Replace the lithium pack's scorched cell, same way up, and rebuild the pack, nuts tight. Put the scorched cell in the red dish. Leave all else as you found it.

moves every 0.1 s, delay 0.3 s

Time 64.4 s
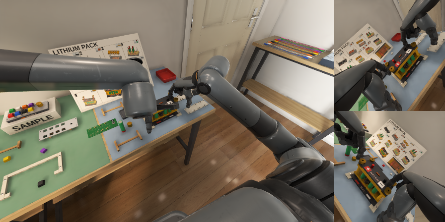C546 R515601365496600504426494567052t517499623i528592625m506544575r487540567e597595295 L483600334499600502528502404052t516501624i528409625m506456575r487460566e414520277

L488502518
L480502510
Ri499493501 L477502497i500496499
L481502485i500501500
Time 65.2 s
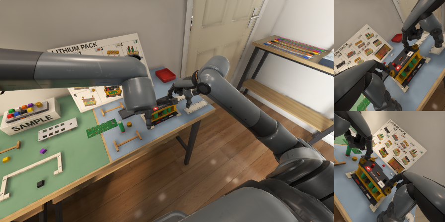C547 R515601364495600504425494566052t517499623i528592625m506544575r487540567e598595295 L482600338499600502528502404056t516501623i528402624m506456575r487460566e413521277

L512502517i500500499
L500502521i500499500
L489501517
L481500511
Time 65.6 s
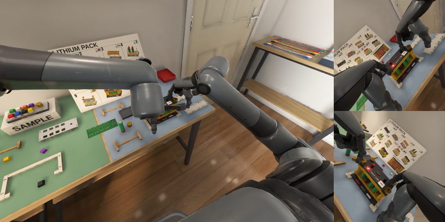C546 R515601365495600504426494567053t517499623i528593625m506544575r487540567e597595295 L488600335499600502528502404053t516501624i528408625m506456575r487460566e417520279

L482496508
L489493506
R502513500 L496499504
L500508505
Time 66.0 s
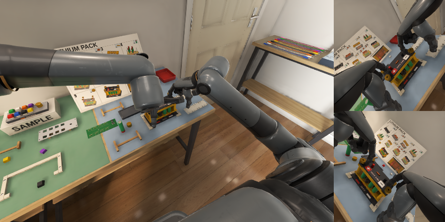C547 R515601364495600504425494566053t517499623i528593625m506544575r487540567e597595295 L485600341499600501528502404054t516501624i528404625m506456575r487460566e416521279

L502509515
L501505525
L493503523
L484502516
